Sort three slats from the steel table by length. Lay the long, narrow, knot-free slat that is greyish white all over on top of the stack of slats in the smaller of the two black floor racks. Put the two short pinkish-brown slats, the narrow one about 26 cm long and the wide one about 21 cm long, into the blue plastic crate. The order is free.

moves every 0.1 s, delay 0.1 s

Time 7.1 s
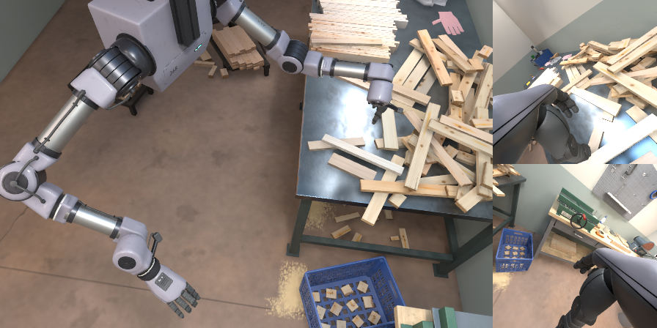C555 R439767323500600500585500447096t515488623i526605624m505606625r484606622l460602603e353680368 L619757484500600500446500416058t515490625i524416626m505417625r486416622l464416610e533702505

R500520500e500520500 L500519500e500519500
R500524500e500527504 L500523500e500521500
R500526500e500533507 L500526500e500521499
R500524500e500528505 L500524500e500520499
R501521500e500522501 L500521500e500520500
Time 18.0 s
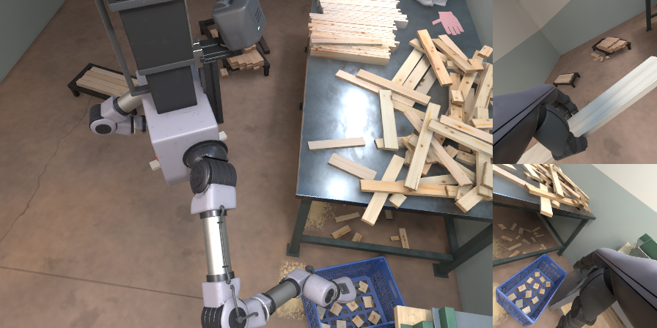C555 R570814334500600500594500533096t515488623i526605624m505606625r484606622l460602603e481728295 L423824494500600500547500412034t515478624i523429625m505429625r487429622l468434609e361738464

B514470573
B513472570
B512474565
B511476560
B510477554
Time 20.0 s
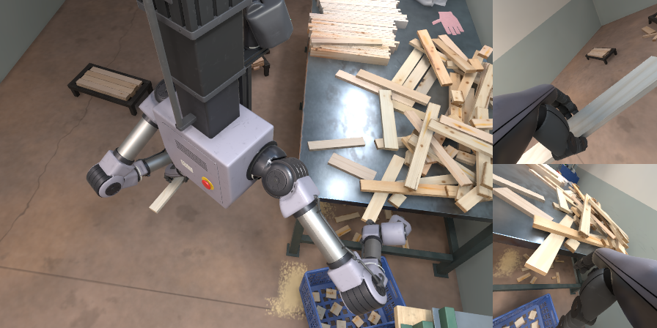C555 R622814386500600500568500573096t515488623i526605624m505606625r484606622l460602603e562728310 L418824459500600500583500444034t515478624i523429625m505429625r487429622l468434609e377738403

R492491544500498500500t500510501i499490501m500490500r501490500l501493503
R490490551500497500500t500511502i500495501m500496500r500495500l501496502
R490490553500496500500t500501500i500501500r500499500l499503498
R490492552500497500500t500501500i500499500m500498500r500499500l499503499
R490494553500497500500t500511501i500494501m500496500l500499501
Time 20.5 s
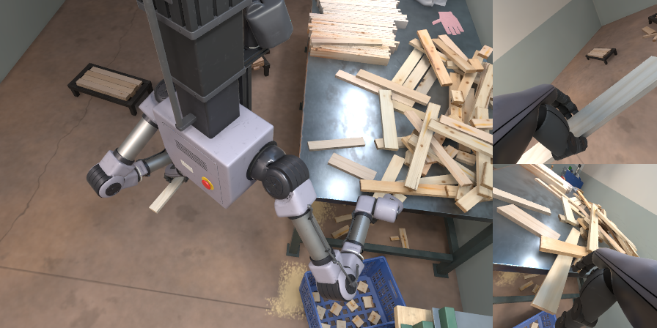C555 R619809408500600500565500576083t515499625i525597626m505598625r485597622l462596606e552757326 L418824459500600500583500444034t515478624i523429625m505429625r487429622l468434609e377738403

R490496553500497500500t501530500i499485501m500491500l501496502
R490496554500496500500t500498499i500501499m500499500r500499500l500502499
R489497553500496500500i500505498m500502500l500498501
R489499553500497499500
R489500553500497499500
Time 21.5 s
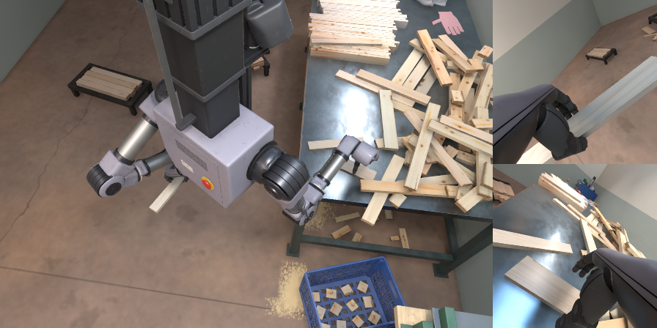C555 R609808464499600500556501583081t515499624i525595625m505595625r485596622l462594607e535778396 L418824459500600500583500444034t515478624i523429625m505429625r487429622l468434609e377738403

hold
hold
hold
R500501500
hold
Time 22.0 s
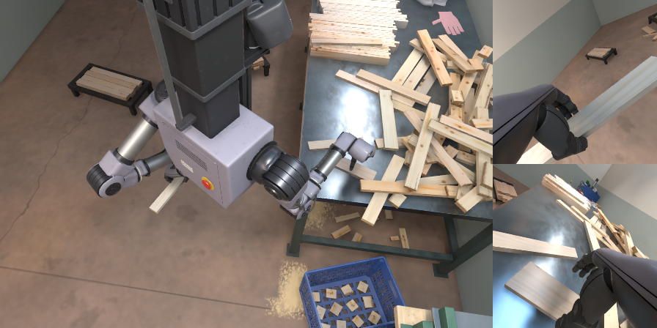C555 R608811468500600500554500584082t515498624i525595625m505595625r485596622l462594607e533777400 L418824459500600500583500444034t515478624i523429625m505429625r487429622l468434609e377738403

R500507500500501501500
R499520500501502501500
R498528500
R498529499
R499523500
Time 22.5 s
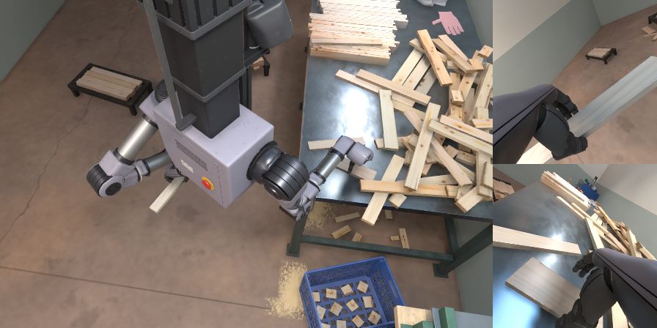C555 R607818469499600500555500583082t515498624i525595625m505595625r485596622l462594607e532778399 L418824459500600500583500444034t515478624i523429625m505429625r487429622l468434609e377738403

R500516500
R500510500
hold
hold
hold
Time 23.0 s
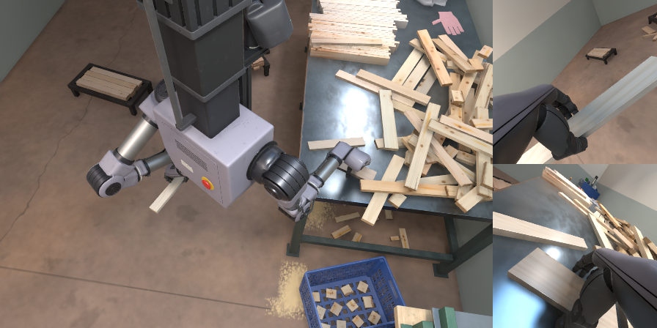C555 R607825469500600501555499583081t515498624i525595625m505594625r485596622l462594607e532778398 L418824459500600500583500444034t515478624i523429625m505429625r487429622l468434609e377738403

Rt500504500i499495500m500496500r500497500l501497501
Rt500508500i499491500m500492500r501493500l501494502
Rt500511500i499489500m500489500r501490500l502492502
Rt500512500i499494500m500488500r501489500l502492501
Rt500506500i499494500m500495500r500495500l501494500
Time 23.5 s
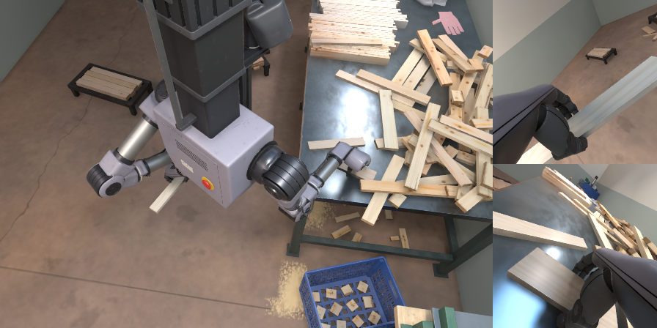C555 R607825469500600501556499583066t515505624i524585625m505586625r486587622l464586609e532778398 L418824459500600500583500444034t515478624i523429625m505429625r487429622l468434609e377738403

Rt500505500i500495500m500495500r500495500l501496500
Rt501516499i499492500m500497500r500498500l501496500
Rt502533495i499485499m500492499r500496500
Rt504547488i498478496m500489498r500494499
Rm500488498
Rt504545487i498475495m500485497l500498500
Rt503543489i498476496m500486498l501497500
Rt503537492i498480497m500488498r500495500
Rt502530495i499483498m500491499l500499500
Rt501523497i499487499m500493499r500497500
R502502504t501515499i499491500m500495500r500498500
R506502512t501512499i500493500m500496500
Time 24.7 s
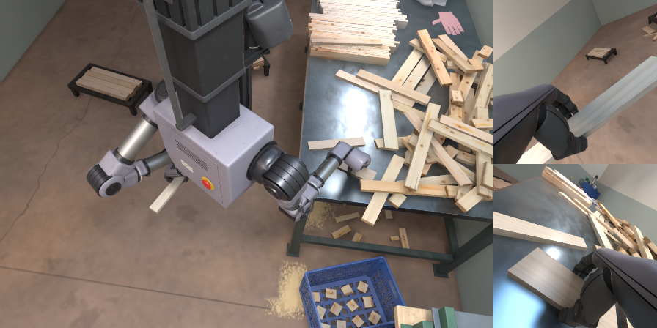C555 R607825469500600501556500583058t515509624i524582625m505583625r486584622l466577609e532778398 L418824459500600500583500444034t515478624i523429625m505429625r487429622l468434609e377738403

R508492515t501516499i499492500m500495500
R506475512t502526496i499488498m500493499r500497500 Lt503473492i499515496r499503500
R502460502500503500500t503539492i499480497m500489498r500495499
R497454489500507500500t504545488i498477495m500487497r500494499
R492460476500511500500t504543489i498477496
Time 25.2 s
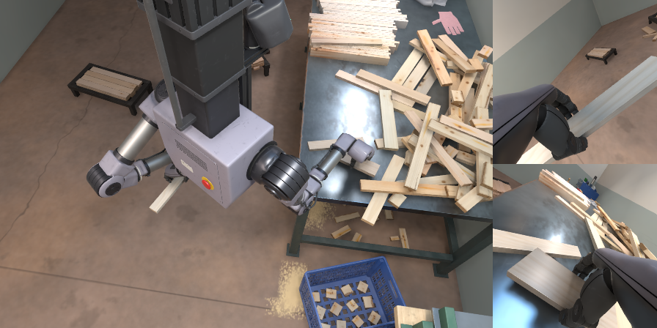C555 R610816473499600501557500582058t515509624i524582625m505583625r486583622l466576609e535776403 L418824459500600500583500444034t515478624i523429625m505429625r487429622l468434609e377738403

R488469465499515500500t503541490i498478496 Lt503472492i499515496r500504499
R486480459499518500500t503537492i499480497m500488498r500495500
R486488457500519501500t502531495i499484498m500491499r500496500
R485495456500519501500t502525497i499487499m500492499r500497500
R485499455499519500500t501520498i499490499m500494499
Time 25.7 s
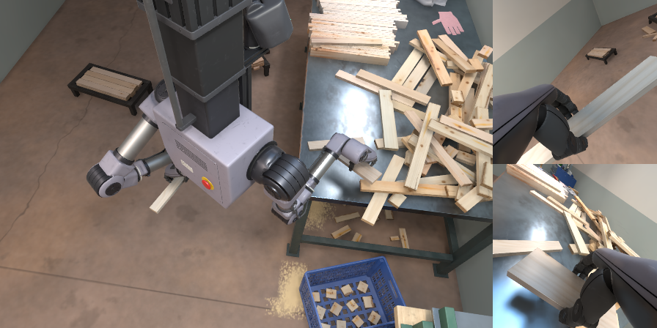C555 R605802458500600501575499566058t515509624i524582625m505583625r486583622l466577609e524780395 L418824459500600500583500444034t516478624i523429625m505429625r487429622l468434609e377738403

R483502455499518500500t501517498i499491499r500498500
R482504456499518500500t502519498i499490499
R482506454499519500500t502527496i499486498m500491498r500497500
R481509454500519501500t503536493i499481497m500489498r500495500
R479511455500518501500t503539492i499480497m500488498
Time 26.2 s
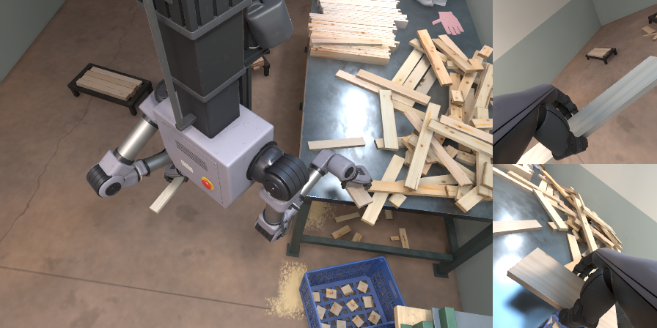C555 R595802434500600501593499537059t515509624i524582625m505583625r486584622l466576609e509782380 L418824459500600500583500444034t516478624i523429625m505429625r487429622l468434609e377738403

R478513454499518500500t503538492
R476516454499519500500t503537492m500489498
R476519456500519500500t503535493i499482497
R475522458500519500500t502533494i499483498m500490498
R475524460499518500500t502530495i499484498r500496499
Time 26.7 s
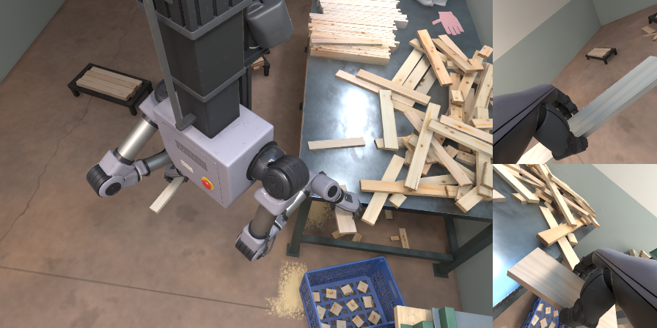C555 R582810408500600501600500499058t515509624i524582625m505583625r486583622l466576609e492778361 L418824459500600500583500444034t516478624i523429625m505429625r487429622l468434609e377738403

R475528464499518500500t502528496i499485499m500491499
R476531468500518500500t502526496i499486498r500497500
R477533472500518500500t502525497i499487499m500492499r500497500
R477536475500519500500t502526496i499486498
R477539479500519500500t502528495i499485498m500491498
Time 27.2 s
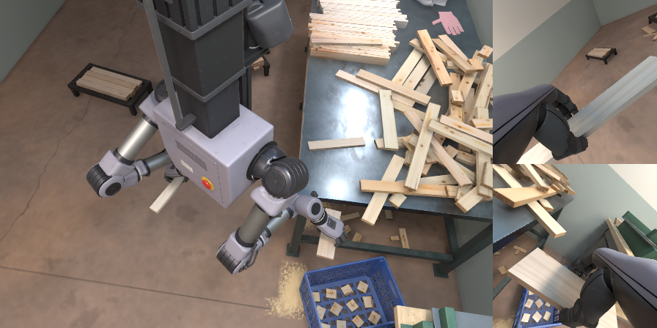C555 R569825389501600501594500466058t515509624i524582625m505583625r486583622l466576609e479770350 L418824459500600500583500444034t516478624i523429625m505429625r487429622l468434609e377738403

R477541482500519500500t502531495i499484498m500490498r500496500
R478542485500518501500t502532494i499483498
R479545487500518501500t503533494i499482498 Lt501472492i499515496r499503499
R481543490500517500500
R483540492500516500500
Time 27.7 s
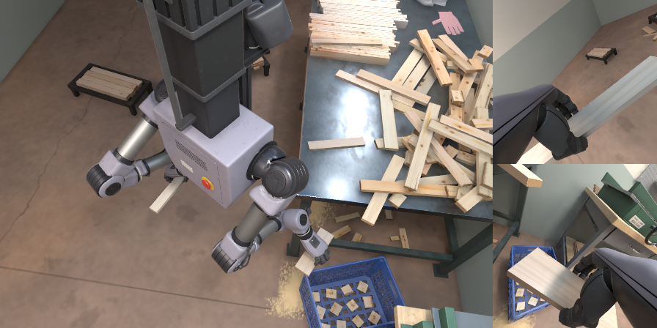C555 R557848380500600501577500436058t515509624i524582625m505583625r486583622l466576609e476769351 L418824459500600500583500444034t516479624i523429625m505429625r487429622l468434609e377738403

R489528496500511500500
R495512498
hold
Rt503532494i499483497
hold
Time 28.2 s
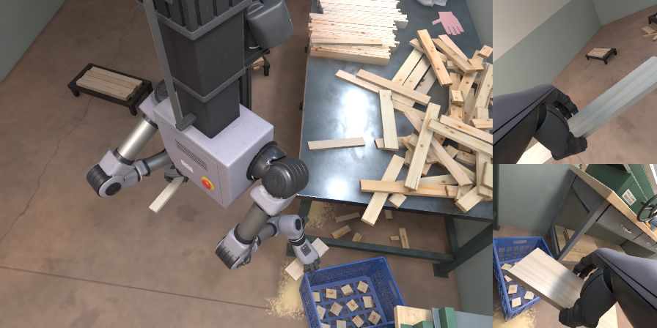C555 R552860378501600501566500425058t515509624i524582626m505583625r486583622l466576609e478771354 L418824459500600500583500444034t514479624i523429625m505429625r487429622l468434609e377738403

B501498500
B506491499
Rt502530495i499484498 Lt503473492i500515496r499503499 B512481498
B519471497
B525462496
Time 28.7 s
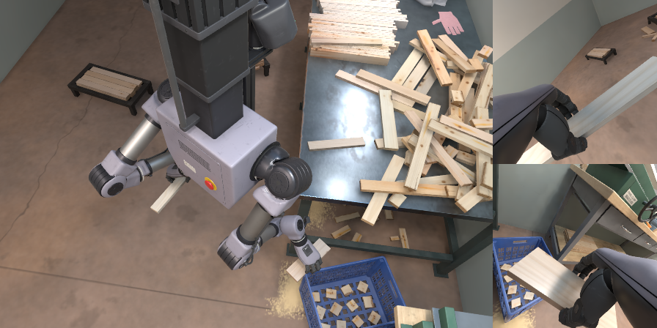C555 R555860377500600501566500425058t515509624i524582625m505583625r486583622l466576609e482771353 L421824459500600500582500443034t515479624i523429625m505429625r487429622l468434609e381738403

Lt504471492i499515496r499503500 B529454495
B532449495
B534447495
Li499516496r499504499 B536445494
B535446494
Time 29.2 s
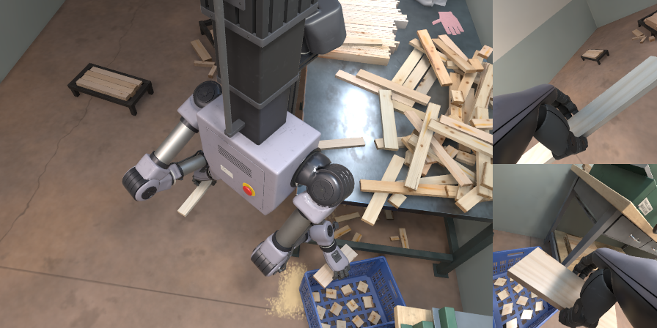C555 R580860370500600500564500424058t515509624i524582625m505583625r486583622l466576609e510771347 L448824454500600500582500442034t515478624i523429625m505429625r487429622l468434609e410738399

Lt502472492i499515496r499503499 B533448495
B530453496
Lt502473492i500515496r499503499 B527458496
B522466496
Lt502474492i500515496r499502500 B516476497
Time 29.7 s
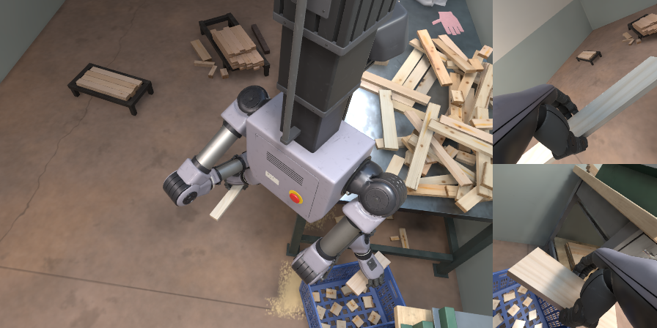C555 R615860361501600500563500422058t515509624i524582625m505583625r486583622l466576609e541771341 L484824448500600500580500441034t515478625i523429625m505429625r487429621l468434609e441738394

B509486499
hold
Lt502473492i500515496r499503499
hold
hold
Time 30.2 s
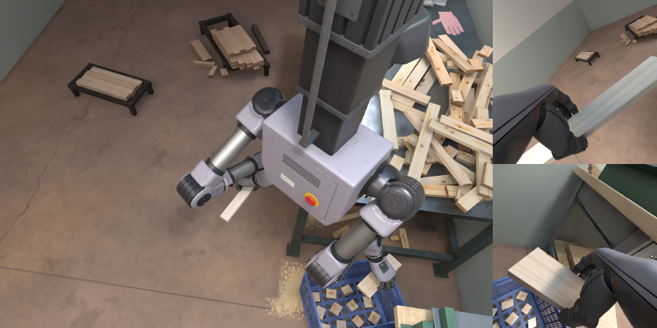C555 R623860359500600500563500422058t515509624i524582625m505583625r486583622l466576609e548771339 L492824446500600500580500440034t515478624i523429625m505429625r487429622l468434609e449738393

hold
hold
hold
R500500500 L500500500
R500503500e500503500 L500503500e500503500
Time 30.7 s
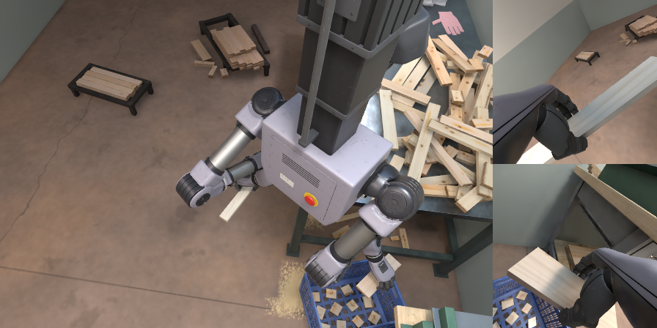C555 R622860359500600500563500422058t515509624i524582625m505583625r486583622l466576609e548771339 L492824446500600500580500440034t515478624i523429625m505429625r487429621l468434609e449738393

R500508500e500508500 L500508500e500508500
R500513500e500514500 L500513500e500514500
R500517500e500519500 L500517500e500518500
R500522500e500521500 L500522500e500522500
R500526500e502522501 L500526500e501523500
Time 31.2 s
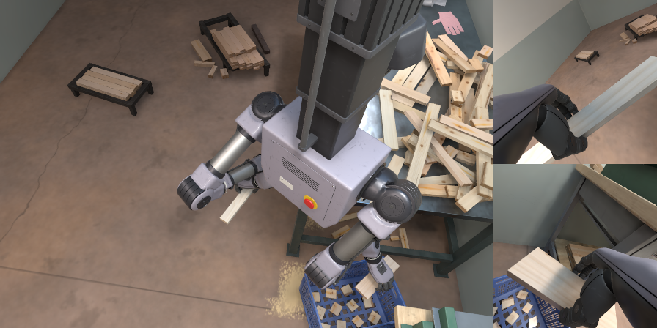C555 R623865359500600500563500422058t515509624i524582625m505583625r486583622l466576609e548776339 L492829446500600500580500440034t515478624i523429625m505429625r487429621l468434609e449744393

R500525500e502522501 L500525500e502523500
R500521500e500521500 L500521500e500521500
R500519500e499520500 L500519500e500520500
R500520500e500520500 L500520500e500520500
R500520500e500521500 L500520500e500521500
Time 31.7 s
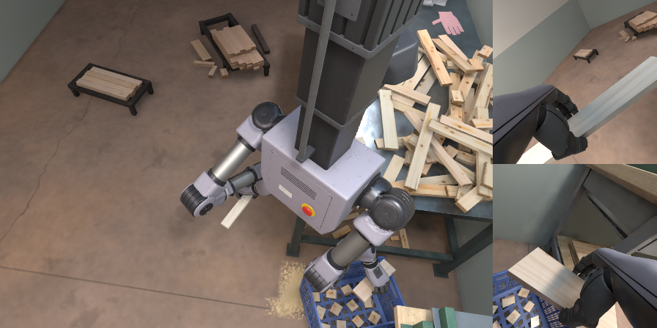C555 R623877359501600500563500422058t515509624i524582625m505583625r486583622l466576609e549788339 L492841446500600500580500440034t515478624i523429625m505429625r487429621l468434609e450756393

R501520500e500521500 L500520500e500521500
R500521500e500521500 L500521500e500521500
R500521500e500521500 L500520500e500521500
R500520500e500521500 L500520500e500521500
R500521500e500521500 L500521500i500515496r499502500e500521500
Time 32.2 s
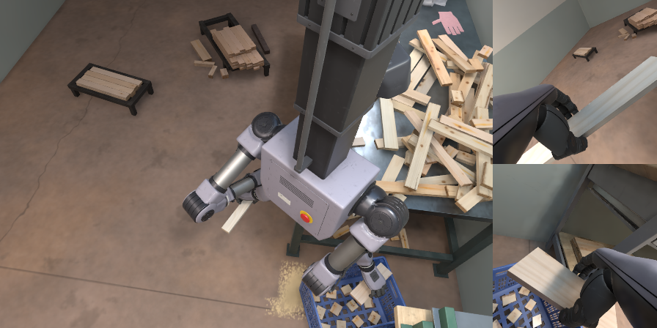C555 R623890359500600500563500422058t515509624i524582625m505583625r486583622l466576609e549799339 L492853446500600500580500440034t515478624i523429625m505429625r487429621l468434609e450767393

R500520500e499520500 L500520500e500521500
R500519500e499520500 L500519500e500520500
R500520500e499521500 L500520500i500515496r499503499e500521500
R500522500t502529495i499485498r499497500e500522500 L500522500e500522500
R500522500e500522500 L500522500e500522500
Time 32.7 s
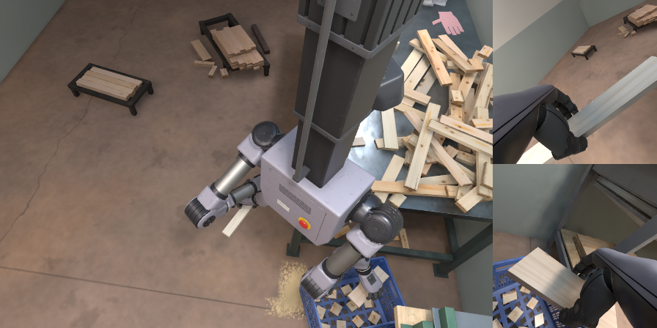C555 R623901359500600500563500422058t515509624i524582625m505583625r486583622l466576609e549811339 L492865446500600500580500440034t515478624i523429625m505429625r487429622l468434609e450778393

R500522500e500521500 L500522500e500522500
R500520500e500521500 L500520500i500515496r499502500e500521500
R500521500e500521500 L500521500e500521500
R500518500e499520500 L500518500i500515496r499503500e499520500
R500515500e497519499 L500514500e498518500
